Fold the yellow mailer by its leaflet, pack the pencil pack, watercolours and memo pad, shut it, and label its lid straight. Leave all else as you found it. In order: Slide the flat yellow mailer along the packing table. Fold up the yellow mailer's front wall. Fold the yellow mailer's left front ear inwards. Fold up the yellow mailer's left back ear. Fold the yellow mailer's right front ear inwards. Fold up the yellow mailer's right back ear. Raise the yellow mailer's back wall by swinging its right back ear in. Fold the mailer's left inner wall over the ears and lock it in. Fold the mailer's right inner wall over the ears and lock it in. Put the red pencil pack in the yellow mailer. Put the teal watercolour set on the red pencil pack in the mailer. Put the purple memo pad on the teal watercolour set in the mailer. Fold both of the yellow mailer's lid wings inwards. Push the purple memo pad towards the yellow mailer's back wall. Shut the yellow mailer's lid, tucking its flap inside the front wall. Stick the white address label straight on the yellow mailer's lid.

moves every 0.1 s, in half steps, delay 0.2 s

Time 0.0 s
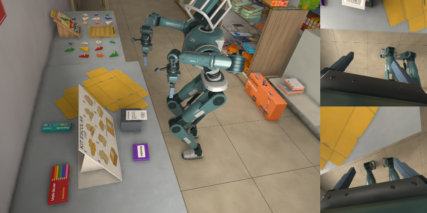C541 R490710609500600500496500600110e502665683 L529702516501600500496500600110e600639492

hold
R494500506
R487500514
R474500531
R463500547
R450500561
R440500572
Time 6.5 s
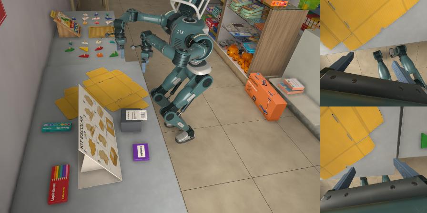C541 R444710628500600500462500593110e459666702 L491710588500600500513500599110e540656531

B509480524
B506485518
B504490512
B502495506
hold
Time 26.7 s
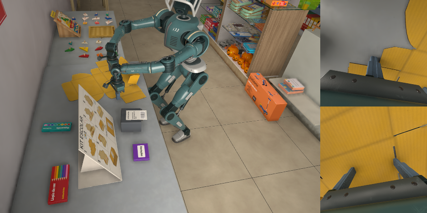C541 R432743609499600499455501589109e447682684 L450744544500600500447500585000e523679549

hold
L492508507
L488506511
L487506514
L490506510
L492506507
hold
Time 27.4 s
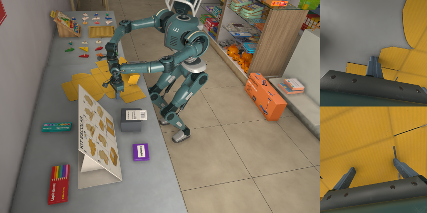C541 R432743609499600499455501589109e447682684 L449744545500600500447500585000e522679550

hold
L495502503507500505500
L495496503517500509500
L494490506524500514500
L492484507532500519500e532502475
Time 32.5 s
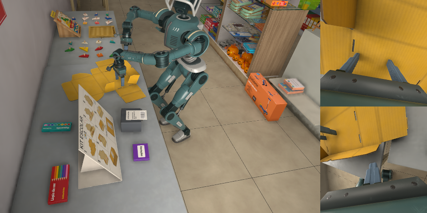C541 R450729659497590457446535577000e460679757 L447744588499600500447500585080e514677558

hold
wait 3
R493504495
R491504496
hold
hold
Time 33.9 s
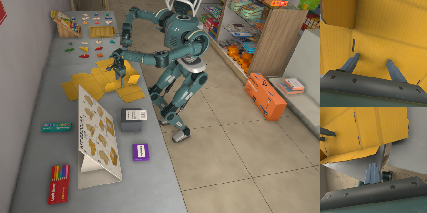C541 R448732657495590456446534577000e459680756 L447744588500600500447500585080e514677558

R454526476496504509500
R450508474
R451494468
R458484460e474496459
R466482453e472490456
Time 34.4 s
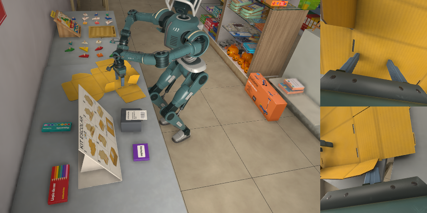C541 R439740650485586452445533577000e456685751 L447744588500600500447500585080e514677558

R478484446e473496449
R490488443
R504492442
R515496443
R527504447
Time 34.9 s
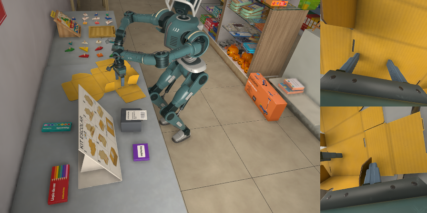C541 R432735637485587452445533577000e449684738 L447744588500600500447500585080e514677558

R537510456
R545516467499500498500
R546518476
R538518485
R526514492
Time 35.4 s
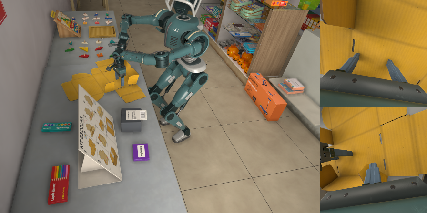C541 R441735625485587452445533577000e446686727 L447744588500600500447500585080e514677558

R512510497
hold
hold
hold
hold
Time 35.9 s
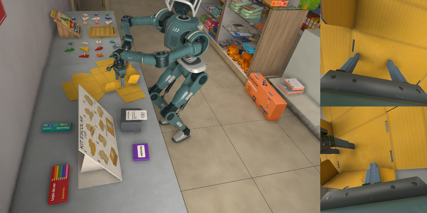C541 R448738624485586452445533577000e446688725 L447744588500600500447500585080e514677558

hold
hold
R497506499
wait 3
R477496504
R454490513 L501536497
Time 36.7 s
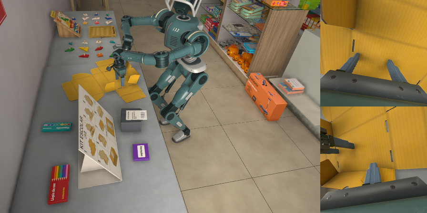C541 R448738624485586452445533577000e446688725 L447744588500600500447500585080e514677558

R434486529502500499500
R422488545503500498500
R415496540511500496500
R410506529523500491500
R406512513531500489500
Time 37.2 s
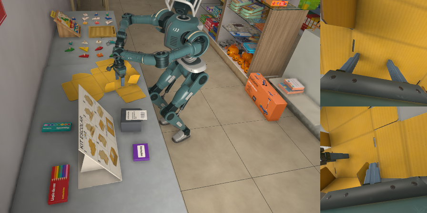C541 R433735631486587454446532577000e447685731 L447744588499600500447500585080e514677558

R403512503535500489500
R406514497535500489500
R410512497534500487500
R423512498529500490500
R436514498524500493500
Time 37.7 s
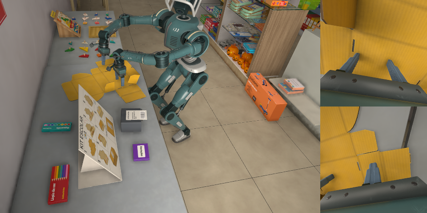C541 R408737633494598480448514584000e443682715 L447744588500600500447500585080e515677558

R443518498522500494500
R460524498516500495500
R478532499508500498500
R491534501
R495528499
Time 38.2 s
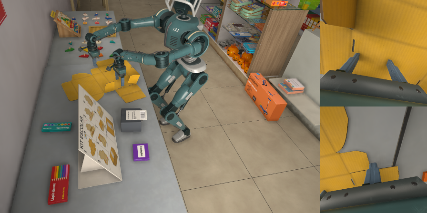C541 R394740633500600499448501585000e446680688 L447744588500600500447500585080e514677558

R496518498
hold
hold
R499512491
R503508485
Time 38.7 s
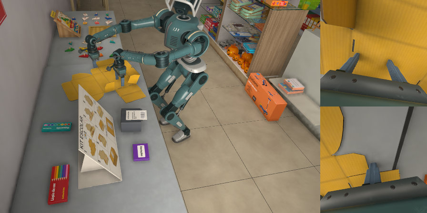C541 R394743633500600499448500585000e447682686 L447744588499600500447500585080e514677558

R505508481
R504508484
R503508489
hold
hold
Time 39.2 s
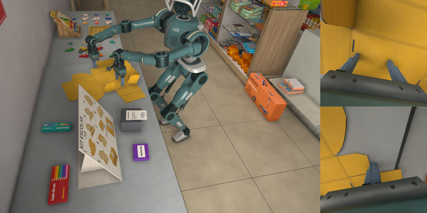C541 R394743631499600500448500586000e447682684 L447744588499600500447500585080e514677558

R502504492494500497500
R500502493486500496500
R500496493476500495500
R499488491468500493500
R503484489464502491500
R504482486463502492500
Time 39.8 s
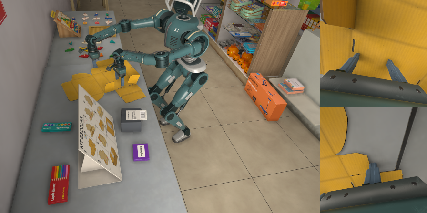C541 R394742631501600491448508585000e445682690 L447744588500600500447500585080e515677558

R506480483464502491500
R508478477466502490500
R510480473471502489500
R512484470478502490500
R515488466489500493500
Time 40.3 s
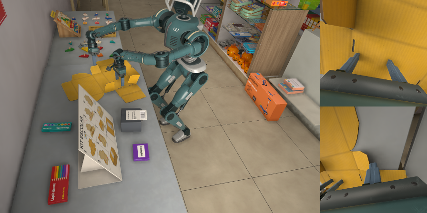C541 R395736630509592461452538579000e444685704 L447744588499600500447500585080e515677558

R512488470501498497500
R514488469513498502500
R517490465524498505500
R519492461530496508500
R519494461532498511500
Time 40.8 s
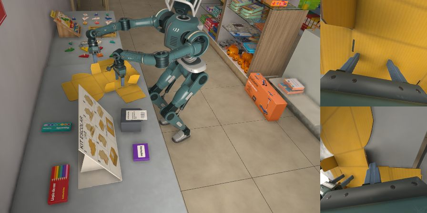C541 R399732623512589456453544577000e444685702 L447744588499600500447500585080e515677558

R519500461533498513500
R519506461534498515500
R517512462531500514500
R517520465525500511500
R516530468516500507500
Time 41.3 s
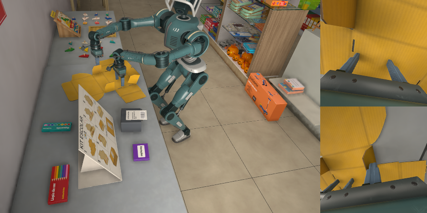C541 R405730613502599484448514584000e447677684 L447744588499600500447500585080e514677558

R514540469
R511542475503500501500
R506538483
R503524489
R500512496
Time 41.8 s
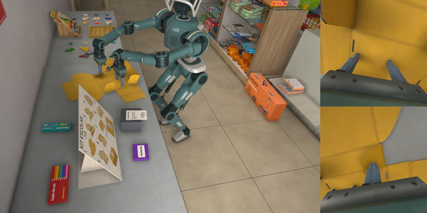C541 R410737605495600497448500585000e453679670 L447744588499600500447500585080e514677558

hold
hold
R493490504499500498540
R488472511500500500540
R482454524500500500540
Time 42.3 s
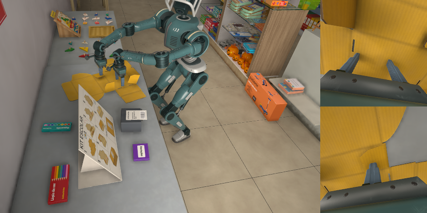C541 R411739604495600497448500585000e454680669 L447744588499600500447500585080e515677558

R477446532500502500540
R474450538501512497540
R478458534502526496540
R485468522503548494540
R492476509504566491540
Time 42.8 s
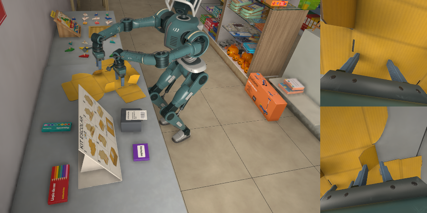C541 R407727611495600497451500587038e450674676 L447744588499600500447500585080e515677558

R496488500503574494540
R496496498502576496540
R497502499502576499534
R497504499502576499500
R497506499503576501500
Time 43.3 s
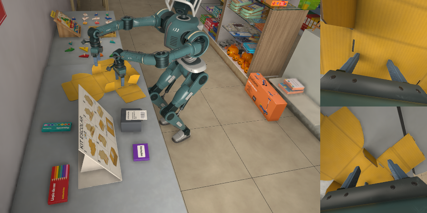C541 R405721614500600500507500600083e451671673 L447744588499600500447500585080e514677558

R496508498503576501500
R496518498500574500500
R497530499500568500500
R497548499502548499500
R499560498502528499500
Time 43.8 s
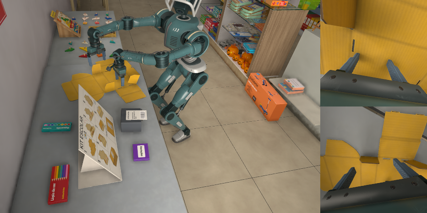C541 R405722614500600500570500572108e451671674 L447744588499600500447500585080e514677558

R500556500
R498542501
R499524498500500500500
hold
R496504498
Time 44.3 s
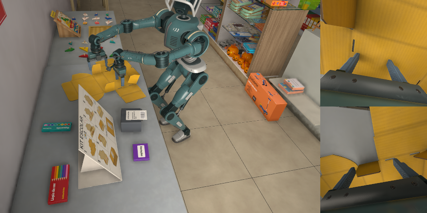C541 R405734615500600500585500552108e451677674 L447744588499600500447500585080e515677558

hold
hold
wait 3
R499504498
hold
hold
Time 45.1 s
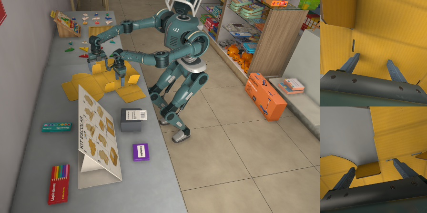C541 R405735615500600500585500552108e451678674 L447744588499600500447500585080e515677558

hold
R500504500
R504502502
R506496506
R509490508
R517482509502500496500
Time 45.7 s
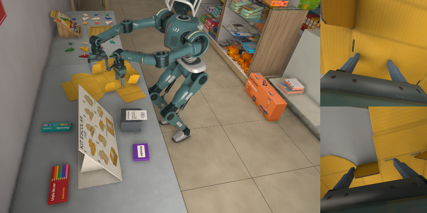C541 R406734615500600500585500552109e450678676 L447744588499600500447500585080e515677558

R519478510503500494500
R520476511506498490500
R524478514507498489500
R527480514509500488500 L501536497
R528484516508500486500
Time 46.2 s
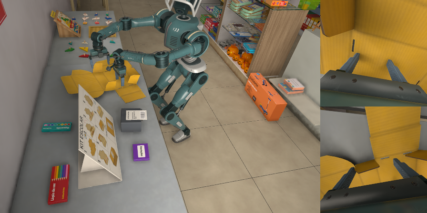C541 R409728617501600500585499552109e448675681 L447744589500600500448500585079e514677558

R529486518509500483500
R532490519509500483500
R533494518508500486500
R534498519507498489500
R533504520
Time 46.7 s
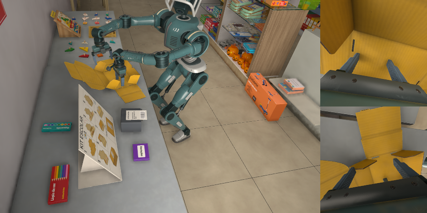C541 R416722621510599505585489552109e447672684 L447744589500600500448500585079e514677558

R533510520
R529516518502500499500
R526522517499500503500
R522526515499500503500e496504537
R519526512499500503500
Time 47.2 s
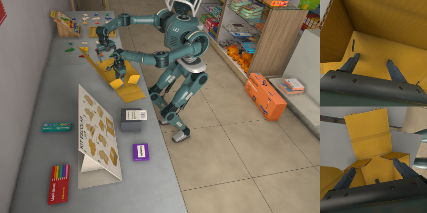C541 R424720626511599507584487552109e444672692 L447744589499600500448500585079e514677558

R512526509
R505526504
R501524502
hold
R498522501503500494500
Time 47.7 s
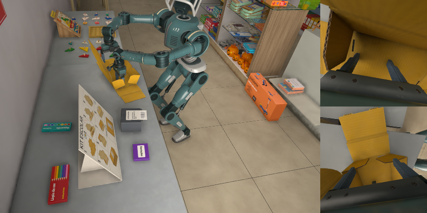C541 R428722629506600504585493552108e443672699 L447744589499600500448500585079e514677558

R498522501
R498522501504500495460
R497528499502500499460
R494532497499500503460
R491536496498500504462
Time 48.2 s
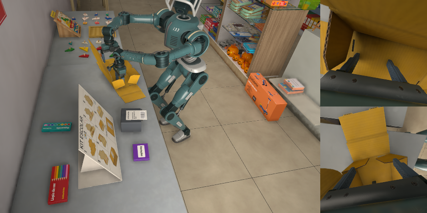C541 R429723629505600503585494552107e443672700 L447744589499600500448500585079e514677558

R494540497497500506500
R497536499498500504500
hold
hold
R499532503 L501514497502498499460
